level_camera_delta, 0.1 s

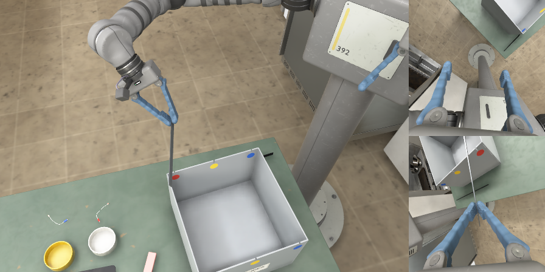R -82 696 581, 52 82 -25, -85 51 -11, 0. L 389 492 461, 0 100 0, -75 0 67, 124. Camera 894, 1 80 60, 100 -1 0

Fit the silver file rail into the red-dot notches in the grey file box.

R511479432500491524499 L500500500500500500500
